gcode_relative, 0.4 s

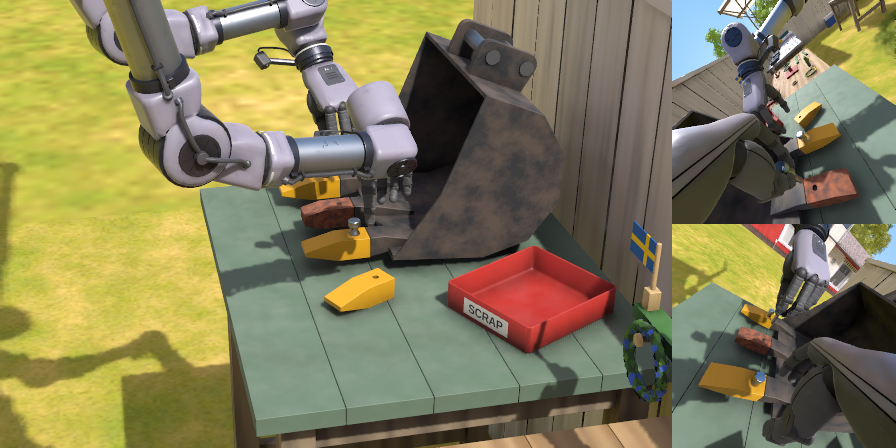R 479 -61 117, 0 0 -100, 59 81 0, 60, tips 15 10 125, 24 84 125, 5 85 125, -14 84 122, -36 85 110. L 498 102 151, 7 -10 -99, 2 99 -10, 6, tips 15 -37 124, 21 -58 126, 5 -57 126, -11 -51 122, -29 -53 110. Base. Camera -318 -1407 879, 43 78 -45, 88 -48 0

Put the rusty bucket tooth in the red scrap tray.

T1 G91 G1 X0.0 Y0.0 Z0.0 A0.0 B0.0 C0.0 S60.0
T2 G91 G1 X0.0 Y0.0 Z0.0 A0.0 B0.0 C0.0 S0.0
M100 (base) 0.0 0.0 9.6
